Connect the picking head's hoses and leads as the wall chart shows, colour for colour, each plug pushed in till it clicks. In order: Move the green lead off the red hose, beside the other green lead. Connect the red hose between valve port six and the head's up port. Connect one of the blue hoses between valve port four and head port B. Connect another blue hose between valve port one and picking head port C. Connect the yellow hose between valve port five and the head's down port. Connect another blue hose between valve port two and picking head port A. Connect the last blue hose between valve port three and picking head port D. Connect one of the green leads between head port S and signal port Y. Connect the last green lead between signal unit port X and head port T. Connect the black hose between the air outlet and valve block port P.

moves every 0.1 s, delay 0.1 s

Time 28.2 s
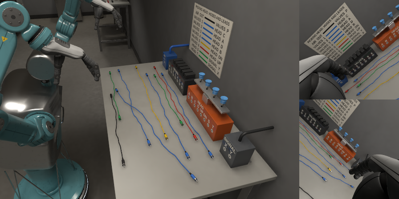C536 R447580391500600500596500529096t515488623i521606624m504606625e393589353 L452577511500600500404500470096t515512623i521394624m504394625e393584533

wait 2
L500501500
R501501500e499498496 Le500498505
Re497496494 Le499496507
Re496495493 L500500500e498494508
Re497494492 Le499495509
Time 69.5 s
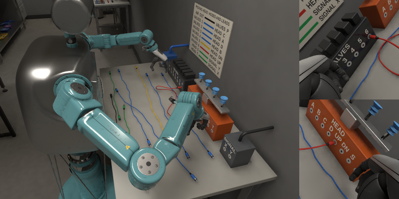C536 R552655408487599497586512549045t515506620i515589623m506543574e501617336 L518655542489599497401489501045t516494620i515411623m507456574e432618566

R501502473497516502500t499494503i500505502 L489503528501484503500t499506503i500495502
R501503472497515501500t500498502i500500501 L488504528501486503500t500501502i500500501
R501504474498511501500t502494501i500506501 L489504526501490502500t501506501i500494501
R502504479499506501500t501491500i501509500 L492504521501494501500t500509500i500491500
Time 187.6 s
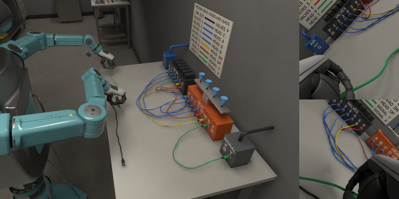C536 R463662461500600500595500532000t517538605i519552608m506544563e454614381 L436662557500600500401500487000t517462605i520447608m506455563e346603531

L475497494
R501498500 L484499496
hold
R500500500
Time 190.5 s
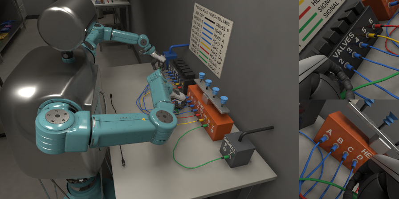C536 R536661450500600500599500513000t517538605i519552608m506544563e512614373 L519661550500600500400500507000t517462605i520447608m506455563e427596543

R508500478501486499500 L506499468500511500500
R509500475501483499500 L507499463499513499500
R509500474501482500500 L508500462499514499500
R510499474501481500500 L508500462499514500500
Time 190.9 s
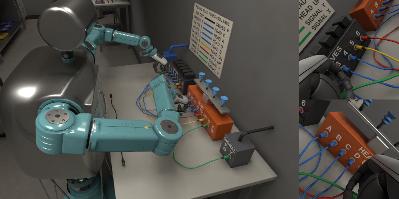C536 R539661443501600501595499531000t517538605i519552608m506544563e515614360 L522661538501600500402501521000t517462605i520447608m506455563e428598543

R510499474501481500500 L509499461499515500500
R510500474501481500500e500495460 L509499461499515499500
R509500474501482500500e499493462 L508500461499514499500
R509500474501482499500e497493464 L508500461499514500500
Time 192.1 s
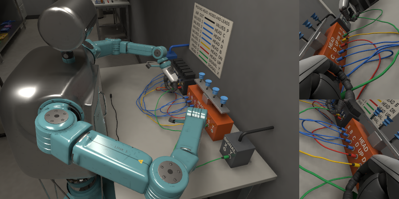C536 R552661410500600506542495590000t517538605i519552608m506544563e512609320 L533661489502600497434504575000t517462605i520447608m506455563e452614537

R513503474501481500500 L511501462499514500500
R514503475501481499500 L512500462500514499500
R514504476501481499500 L513501462500514499500
R514505477501482499500 L513501464499514499500
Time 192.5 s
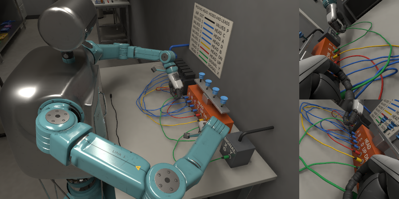C536 R558662400499600508517493598000t517538605i519552608m506544563e510611318 L538661473501600495450505587000t517462605i520447608m506455563e464619529

R515506479501484499500 L514502468499513499500
R516507483501486499500 L514502473500511499500
R514508489500489500500 L514502482500507500500
R512509495500493500500 L512503490500504500500
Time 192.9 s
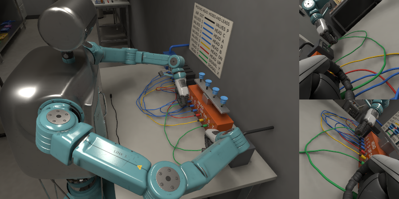C536 R564665391498600510493490599000t517538605i519552608m506544563e512614323 L544662460502600495468506594000t517462605i520447608m506455563e476621519

R508506498 L507502496
hold
hold
L500500500
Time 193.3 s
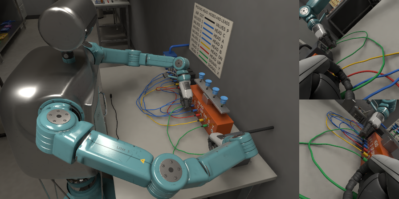C536 R567667390497599510487490599000t517538605i519552608m506544563e513614328 L547662457501600495471505596000t517462605i520447608m506455563e480622515

hold
R501500501498500500500
R501501501496499500500
R501501502494499501500 L500500500500501500500
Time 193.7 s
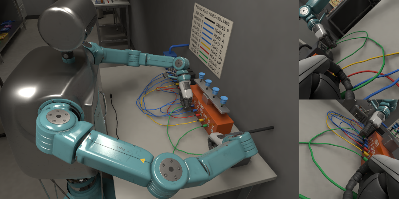C536 R567667390497600508487492599000t517538605i519552608m506544563e513614329 L547662457501600495471506596000t517462605i520447608m506455563e480622515

R501501502493499501500
R502501502495499501500
R504501501
R505500501
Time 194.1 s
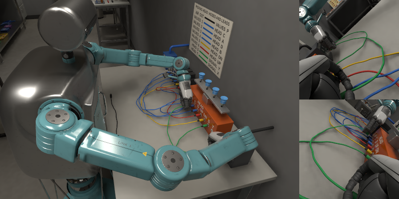C536 R568668390496600500486499599000t517538605i519552608m506544563e515612333 L547662457501600495472506596000t517462605i520447608m506455563e480622515

R504500501
R504500501
R504499501
R504499501
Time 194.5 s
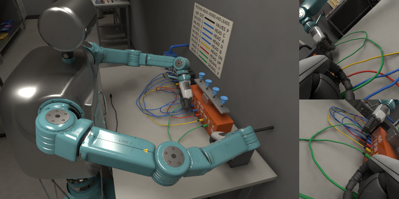C536 R570668391496600500486499599000t517538605i519552608m506544563e516612336 L547662457501600495472505596000t517462605i520447608m506455563e480622515

hold
hold
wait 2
R502498501
hold
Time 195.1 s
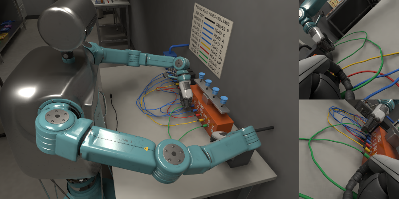C536 R570668391496600500486499599000t517538605i519552608m506544563e516612338 L547662457501600495472506596000t517462605i520447608m506455563e480622515

R503498501
R505498501
R506498501
R509499502
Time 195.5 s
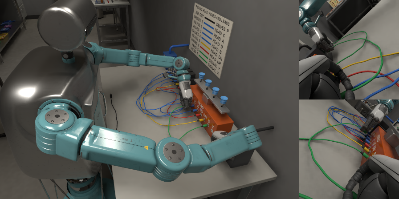C536 R571667391496600500485499599000t518538605i519552608m506544563e516611340 L547662457501600495472505596000t517462605i520447608m506455563e480622515

R511499502
R512498502
R510499502
hold
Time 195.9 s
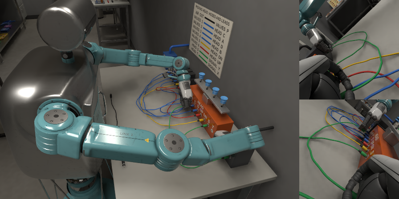C536 R573667391495600500485499599000t519537605i519552608m506544563e517610347 L547662457501600495472505596000t517462605i520447608m506455563e480622515

R507499501
hold
hold
R504499500
R500500500m500501500
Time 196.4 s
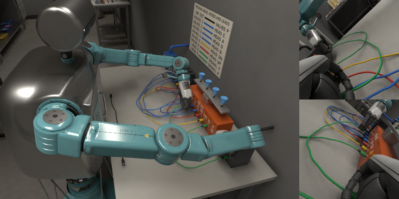C536 R574667392495600500485499599000t521537605i519552608m506544563e517609350 L547662457502600495472506596000t517462605i520447608m506455563e480622515

R498500500t498510496i502491494m500500502
R498500500t498504499i501499497m500500507
R495500499t498500500i500504499m500499506e499499487
R491500498t498499501i499505500m500500508e497500480 L500500499
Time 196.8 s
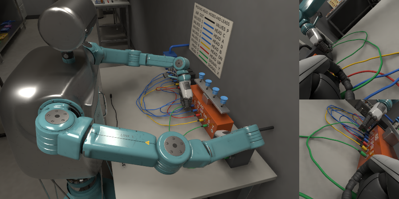C536 R573667391496600500485500599000t519537606i519553608m506544565e517610344 L547662457501600495472506596000t517462605i520447608m506455563e480622515

R489500498i499505500 L501499493500499500500
R491500498t499497501i499504500m500500504 L501499485499499500500
R493498498t500498500m500500502 L503499476499499500500
R492496498t501497500i500502500 L504499468499499500500
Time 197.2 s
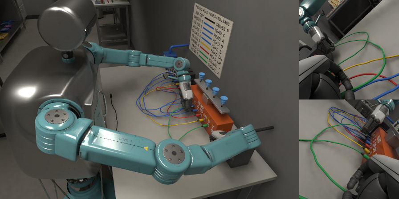C536 R570667391496600500485500599000t517536607i518559608m506544573e516611336 L548662454501600494471506595000t517462605i520447608m506455563e481622514

R490491498t501498500 L506498459498498499500e514500481
R490486496t500498500i500502500 L507499454498497499500e516500477
R492481491 L509500452498497499500e517502472
R494480483500499500500t500498500 L510502454498498500500e516503470
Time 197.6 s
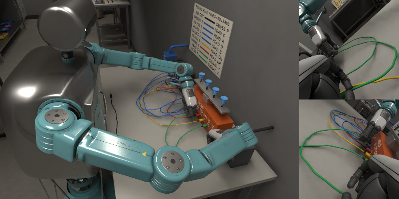C536 R566663390496600500486500599003t518533606i518561608m506543574e515610330 L550662438502600492468508595000t517462605i520447608m506455563e486622506

R497486469500498499500 L510503462498498500500e513502473
R499494456500498499500i500501500 L510504471498498499500
R500500449500498499500t500499500 L509504479
R502504450500497499500t500499500i500502500 L507504485
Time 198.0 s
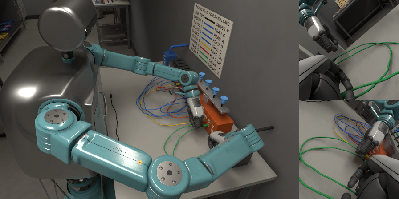C536 R565658378498600500484500599006t518532606i518562608m506543574e512607320 L554663422502599489466511593000t517462605i520447608m506455563e492623495

R506509455500497499500e494499488 L508504489
R510512463500498499500 L508505492499499500500
R514514473499498499500 L508506494
R515516483 L507506496
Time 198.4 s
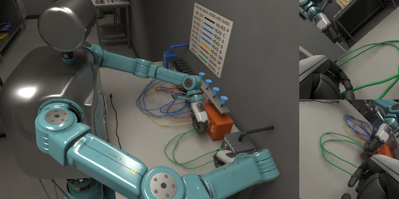C536 R567661359500600500480500598007t518531606i518563608m506543574e509607314 L558665416503599488465512593000t517462605i520447608m506455563e494624489

R515514492 L507505498
R513512498 L505504500
R508506501
L501501501
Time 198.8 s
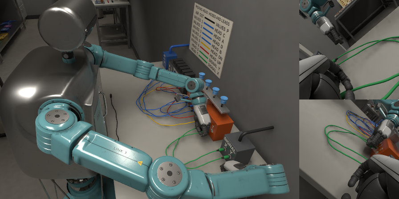C536 R573667354500600500479500598007t518531606i518564608m506543574e513609323 L561667415503599488465512593000t517462605i520447608m506455563e495624485

hold
hold
L500500500
hold
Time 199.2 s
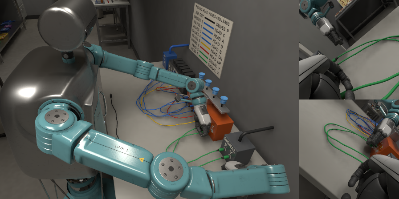C536 R574667354500600499479501598007t518531606i518564608m506543574e514609325 L561667415503599488465512593000t517462605i520447608m506455563e495624485

L499500500
R499501500
hold
hold
hold
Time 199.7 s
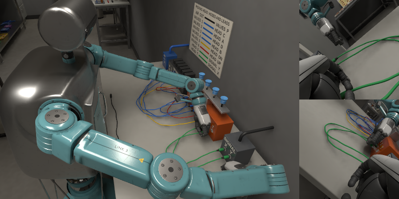C536 R573667354500600499479501598007t518531606i518564608m506543574e513609324 L561667415503599488465512593000t517462605i520447608m506455563e495624485

L501500500502498501500
L502500499504496502500
L502500499504495503500
L502499499504494504500
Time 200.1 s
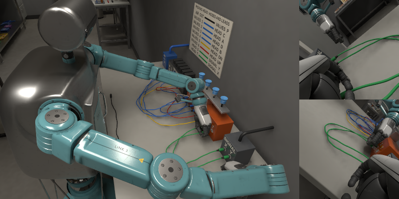C536 R573667354500600499479501598007t518531606i518564608m506543574e513609324 L561667415501600492461508592000t517462605i520447608m506455563e496623485

L502499500505494504500
L503499499504495503500
L504500500
L504500501501499501500
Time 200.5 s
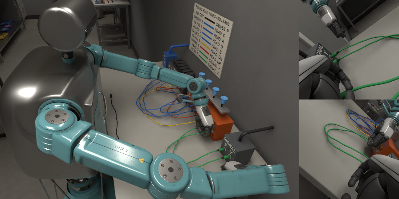C536 R573667354500600499479501598007t518531606i518564608m506543574e513609324 L562667415497600497454501589000t517462605i520447608m506455563e497621482

L504500501
L504500501
L504500501
L504500501
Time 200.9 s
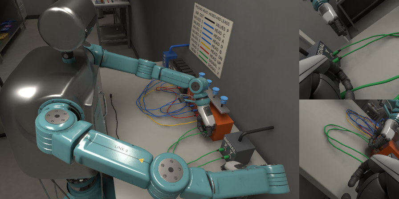C536 R573667354500600499479501598007t518531606i518564608m506543574e513609324 L563667416496600498454500589000t517462605i520447608m506455563e498620480

L503500500
hold
hold
hold
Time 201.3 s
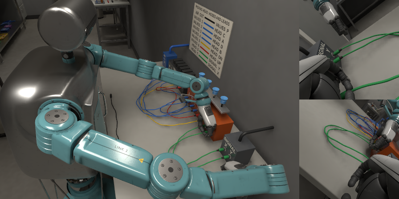C536 R573667354500600499479501598007t518531606i518564608m506543574e513609324 L564667416496600498454500589000t517462605i520447608m506455563e498620479

L504500502
L507500503
L510499503
L510499503
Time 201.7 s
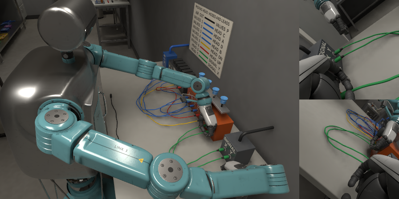C536 R573667354500600499479501598007t518531606i518564608m506543574e513609324 L566667416496600497454500589000t517462605i520447608m506455563e499619479

R501500500 L511499504
L511500505
hold
hold
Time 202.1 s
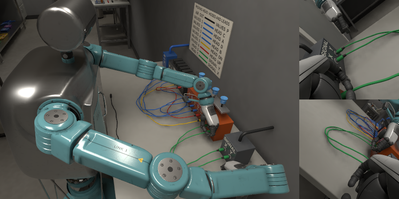C536 R573667354500600499479501598007t518531606i518564608m506543574e513609325 L567667417496600497454500589000t519462605i520448608m506455563e499618476

hold
L503500502
L500500500i502512492
L499500500t500491496i501509494m500500502
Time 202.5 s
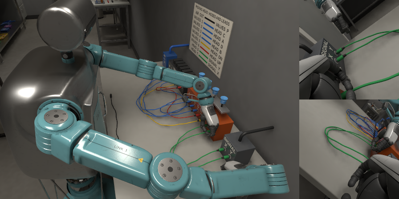C536 R573667354500600499479501598007t518531606i518564608m506543574e514609325 L567667417497600498454500589000t518462605i520447608m506455563e499618476

L499500500t500496499i500501498m500500504
L495500499t500500501i500496500m500501509
R500499500 L490500497t500501501i499495500m500501508
R498493499500504500500 L486499496t501504501i499494500
